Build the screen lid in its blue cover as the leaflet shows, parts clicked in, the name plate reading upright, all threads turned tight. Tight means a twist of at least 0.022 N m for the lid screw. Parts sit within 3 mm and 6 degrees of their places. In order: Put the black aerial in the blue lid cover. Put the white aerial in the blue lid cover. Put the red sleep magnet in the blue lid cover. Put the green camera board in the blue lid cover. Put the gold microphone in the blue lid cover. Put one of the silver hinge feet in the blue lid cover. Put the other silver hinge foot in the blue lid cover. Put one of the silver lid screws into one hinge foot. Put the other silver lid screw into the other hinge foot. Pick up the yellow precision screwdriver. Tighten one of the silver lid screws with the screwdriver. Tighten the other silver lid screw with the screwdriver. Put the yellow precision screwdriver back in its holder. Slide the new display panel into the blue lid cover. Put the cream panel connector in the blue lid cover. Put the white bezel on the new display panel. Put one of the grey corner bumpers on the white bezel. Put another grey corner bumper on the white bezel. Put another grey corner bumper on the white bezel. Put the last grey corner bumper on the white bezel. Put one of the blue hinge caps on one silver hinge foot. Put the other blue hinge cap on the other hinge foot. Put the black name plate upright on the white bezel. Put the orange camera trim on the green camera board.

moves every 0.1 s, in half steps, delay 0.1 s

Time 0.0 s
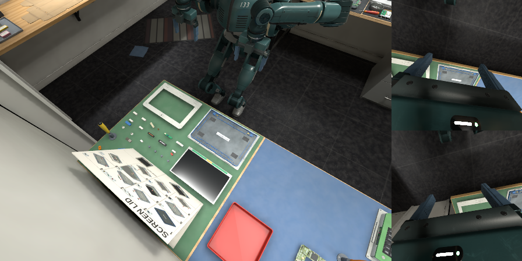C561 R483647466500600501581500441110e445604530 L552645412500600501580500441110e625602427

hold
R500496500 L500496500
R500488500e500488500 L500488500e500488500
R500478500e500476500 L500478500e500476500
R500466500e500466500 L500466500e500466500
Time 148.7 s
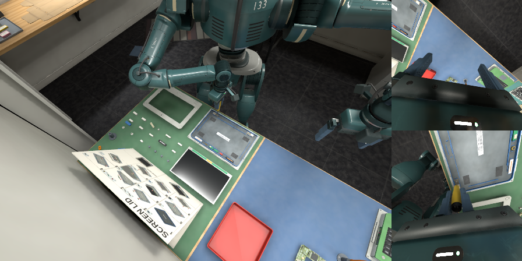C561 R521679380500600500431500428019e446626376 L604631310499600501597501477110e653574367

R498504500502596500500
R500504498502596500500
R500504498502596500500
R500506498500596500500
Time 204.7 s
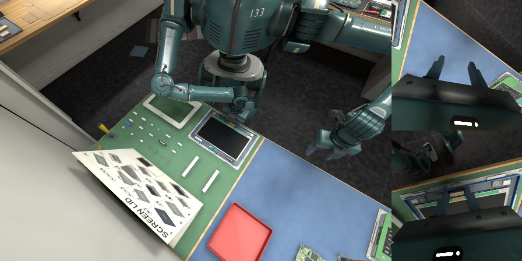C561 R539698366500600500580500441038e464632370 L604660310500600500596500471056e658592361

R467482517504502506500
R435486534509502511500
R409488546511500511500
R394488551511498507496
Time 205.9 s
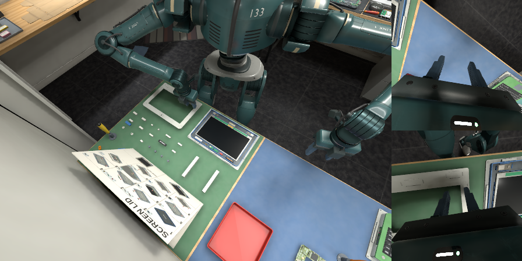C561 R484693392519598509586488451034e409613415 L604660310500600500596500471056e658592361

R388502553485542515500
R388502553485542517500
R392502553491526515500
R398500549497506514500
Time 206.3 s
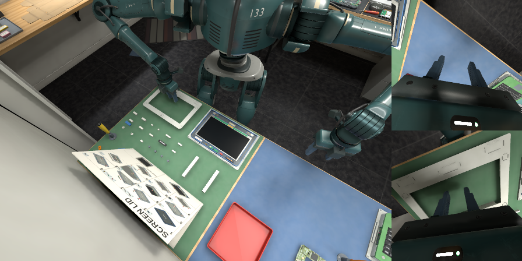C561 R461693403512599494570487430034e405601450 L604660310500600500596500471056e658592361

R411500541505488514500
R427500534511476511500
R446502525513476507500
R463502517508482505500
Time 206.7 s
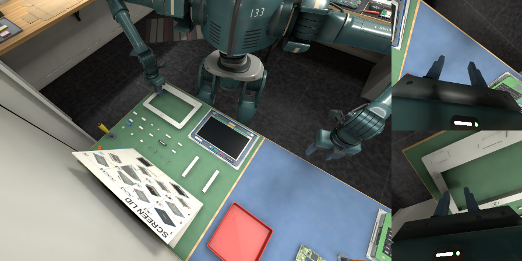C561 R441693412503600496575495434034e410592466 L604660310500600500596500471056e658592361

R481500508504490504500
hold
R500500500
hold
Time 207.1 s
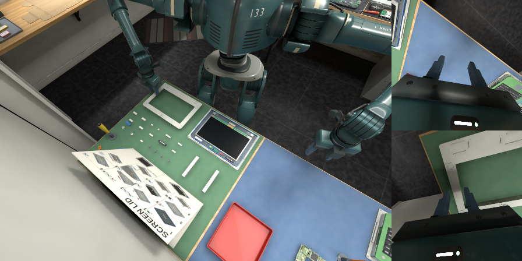C561 R436693415501600500580499441034e410590468 L604660310500600500596500471056e658592361

R500502500
R500512500
R502522500
R502522500
R500514502
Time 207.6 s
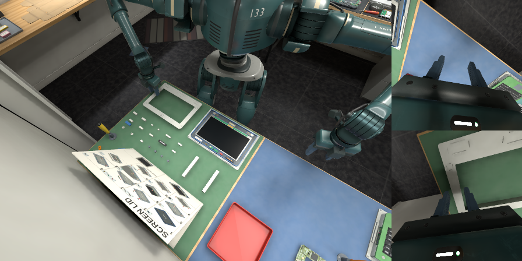C561 R437695415501600500580499441034e410592466 L604660310500600500596500471056e658592361

R498506500
R500502498
hold
R500500500
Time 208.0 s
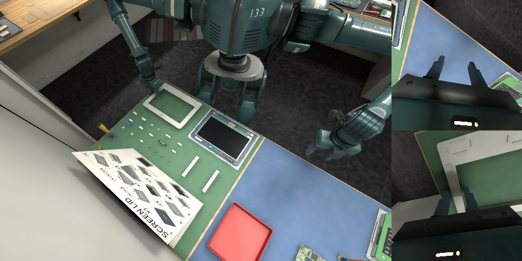C561 R436697415501600500580500440034e409592464 L604660310500600500596500471056e658592361

R500500500500500500466
hold
hold
hold
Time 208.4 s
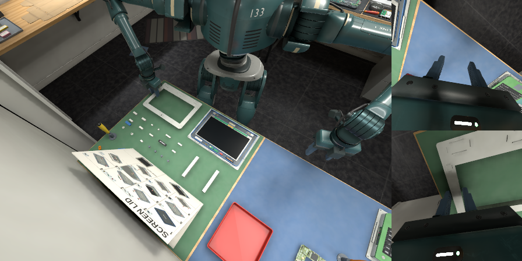C561 R436697415501600500580499440028e409592464 L604660310500600500596500471056e658592361

hold
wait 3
R500494500 L500494500
R502486500 L498492500500500500460
R513476491 L482500505500504500460
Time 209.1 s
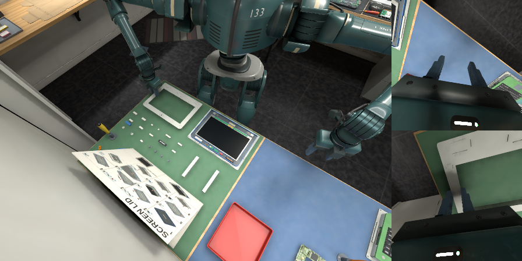C561 R436697415501600500580500440021e409592465 L604660310500600500596500471056e658592361

R526470480 L465514513500506500460
R547480466 L449524520500510500460
R564494455 L442530523500512500462
R572500448 L436532523500512500500
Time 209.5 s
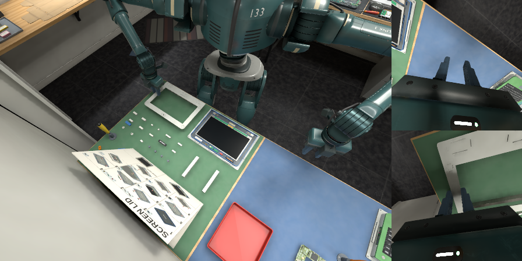C561 R442692411501600500580500440021e408594462 L597662313500600500594500467029e656591358

R572500448e482548401 L436530523500510502500e470490454
R572502448 L438530525500512502500
R572500448 L438530525500512500500
R574502448 L438532525500512500500
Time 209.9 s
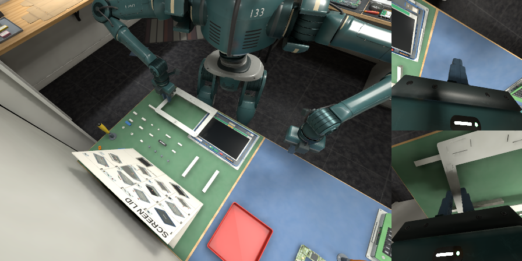C561 R458692400500600500580500441021e404604441 L584669318500600500591500459000e649590348

R572502448 L438530523500512502500
R572500448 L438530525500512502500
R574500448 L436530525500512500500
R572502448e544532402 L438530523500512500500e438508455
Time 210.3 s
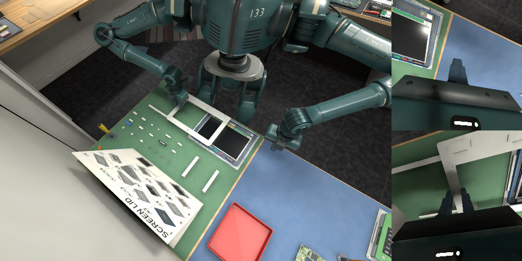C561 R473692388500600501580500441021e408614418 L570676324500600500587500451000e638591338

R572502448 L438530523500510502500
R572500448 L440530523500510502500
R572500448 L444532523500512500500
R568502452 L457538518500510500500
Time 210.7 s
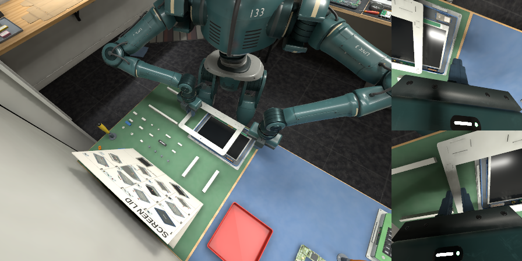C561 R489693377500600501580501441021e419621398 L557682329500600501583501444000e625594329

R559504459 L475540510
R540512473 L490534505
R519520486 L498526502
R506516496 L500514500
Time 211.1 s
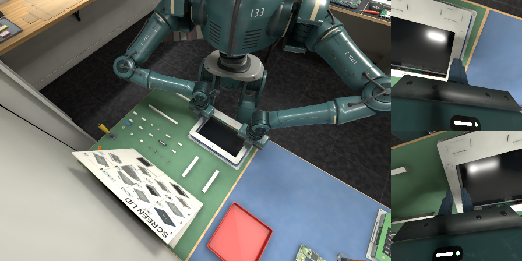C561 R501694369500600501580501441021e429626387 L550690332500600501580501441000e616599326

L500504500
L500500500
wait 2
R498502500 L500506500
R498504500 L500512500
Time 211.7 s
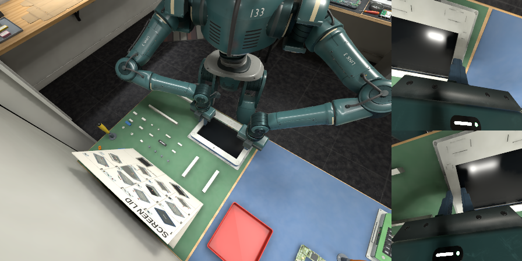C561 R502696368500600500581500441021e430627386 L550692332500600501580501441000e616600326

R500504502 L500514500
R500504502 L500514500
R500504500 L500510500
R500504498 L500508500
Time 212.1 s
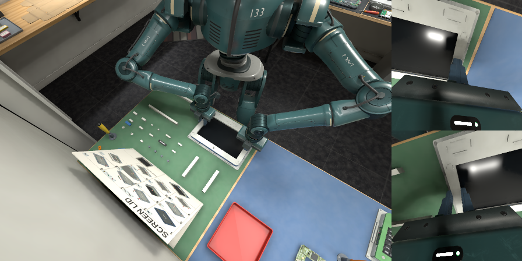C561 R502697368500600501581500441021e430627387 L550695332500600501580501441000e615602326

R500502500 L500506500
L500506500
hold
R500500500
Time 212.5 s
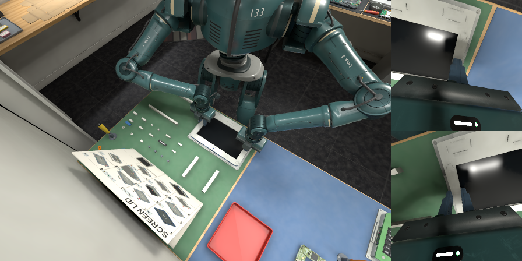C561 R502697368500600501581500441021e430627387 L550696332500600501580501441000e615603326

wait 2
R500502500 L500502500
R500506500 L500506500
R500510500 L500508500
R500512500 L500510500
hold
L500510500
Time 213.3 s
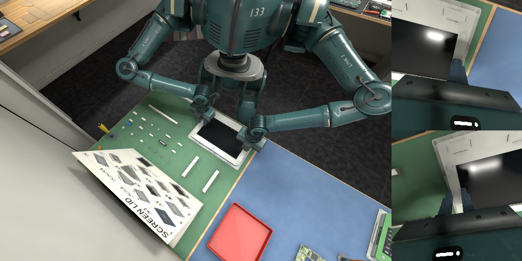C561 R502698368500600500581500441021e430627387 L550697332500600500580501441000e615603326

hold
hold
R500506500 L500506500
R500502500500500500510 L500504500
R500502500500500500506
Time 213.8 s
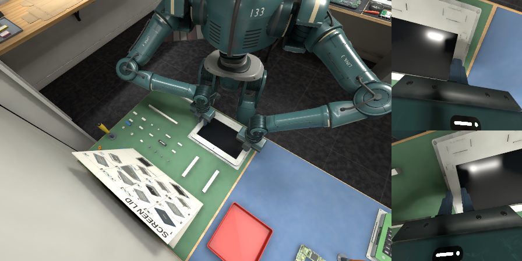C561 R502698368500600500581500441021e431627387 L550697332500600500580501441000e615603326

hold
hold
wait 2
R500492500 L500494500
R496482496 L502482500
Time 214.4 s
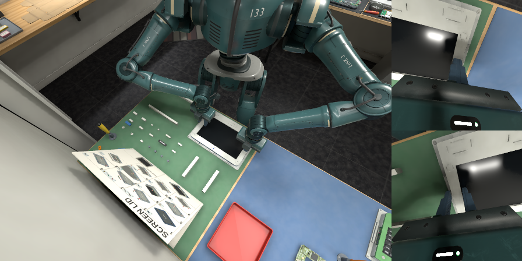C561 R502698368500600500581500441027e431627387 L550697332500600501580501441000e615603326

R482470477 L512460495500498500500
R466466457500500500492 L529442488500496500500
R448476434 L558436475500490500500
R435490421 L584442467500484500540
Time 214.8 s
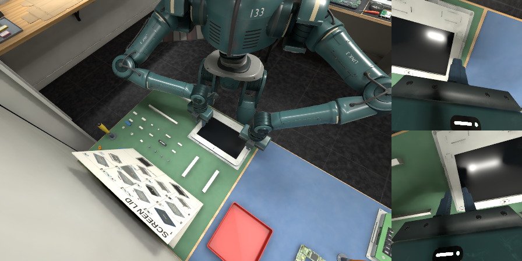C561 R498692363500600500581500441023e428623387 L553689330500600501581501442000e620598327

R429496414 L595448462500482500540
R426500412 L599450462500482498540
R426500410 L599450462500482498540
R428500412 L597452462500482500532
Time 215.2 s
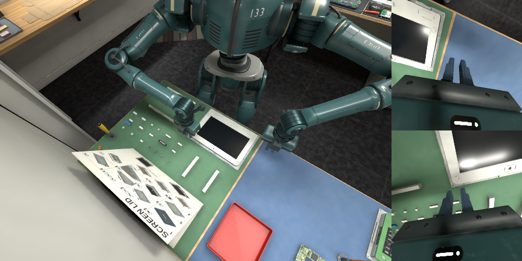C561 R483691345500600501581500441019e424618388 L573677322499600500588501452018e640592340

R433500415 L595454462500482500500
R439502423 L590456467502482498500
R449506436 L574462472500486498500
R458510449 L560470475500490498500
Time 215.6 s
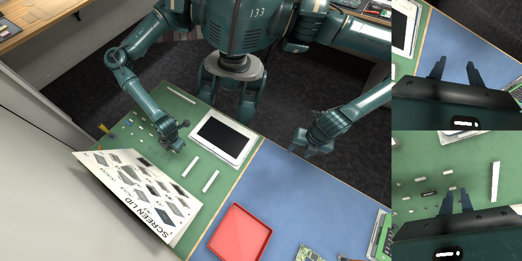C561 R469691327501600501581500441019e426616385 L593666315499600500594501465050e654591355

R471516466 L545478482500492498500
R484518479 L531484487500494498500
R493514491 L515492493500496500500
R498506496
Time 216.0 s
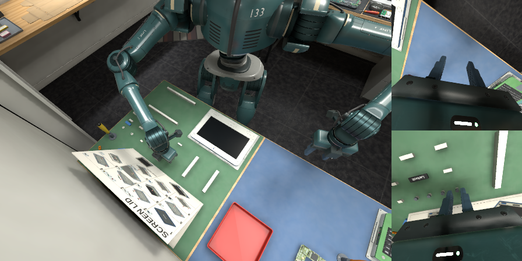C561 R462694319501600501581500441019e429617382 L603661310500600500596500470050e657592361

hold
hold
R500508502
R500516502
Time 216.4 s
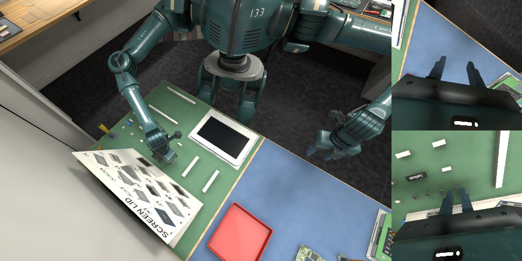C561 R462695318500600500581500441019e429617382 L604661310499600500596501471050e658592361

R500518500
R502514500
hold
R500502500
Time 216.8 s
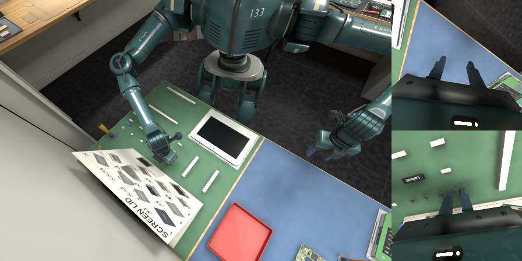C561 R462698318500600500581500441019e430618382 L604661310499600500596501471050e658592361

R500500498500500500481
hold
R500500500
hold
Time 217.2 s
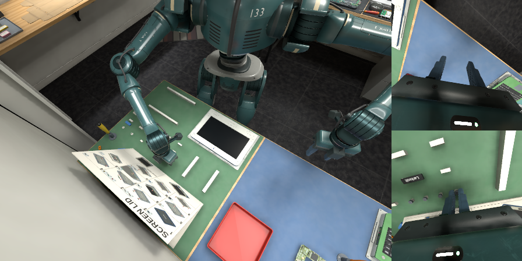C561 R462699318500600500581500441009e430619382 L604661310499600500596501471050e658592361

hold
hold
R500490500
R502480504
R516468519
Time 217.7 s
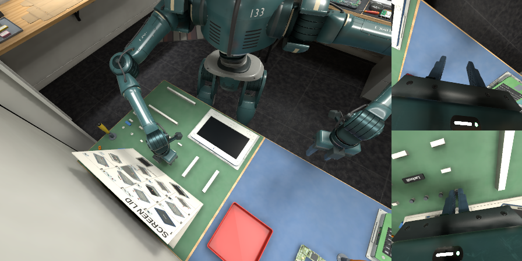C561 R462697318500600500581500441008e430618382 L604661310499600500596501471050e658592361

R533464539
R556474566
R573490586
R580500594
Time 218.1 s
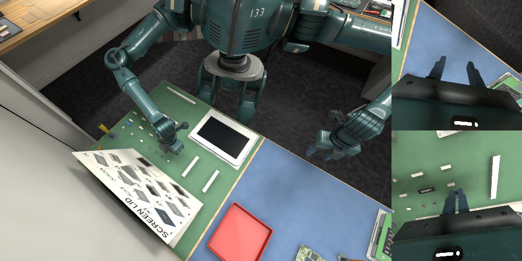C561 R471691329500600500581500441008e426616385 L604661310499600500596501471050e658592361

R574502588
R565506577
R553508562
R538514541
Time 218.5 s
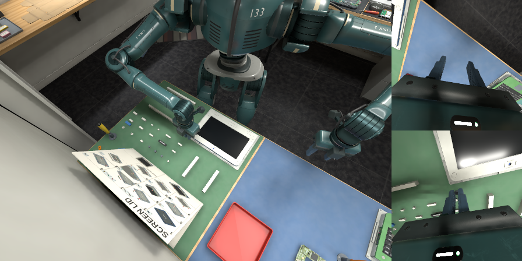C561 R486692347500600500580500441008e425618387 L604661310499600500596501471050e658592361

R524520526
R511514511
R502504504
hold
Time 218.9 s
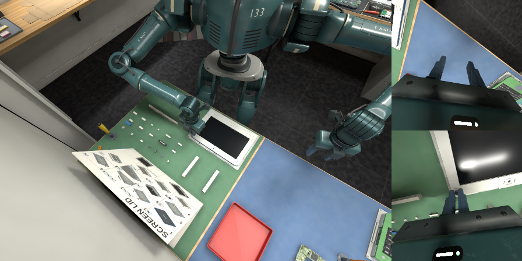C561 R490694352500600500581500441008e426621387 L604661310499600500596501471050e658592361

R500500500
hold
R500502500
R498504500
R498506500
R500506500
R500506500
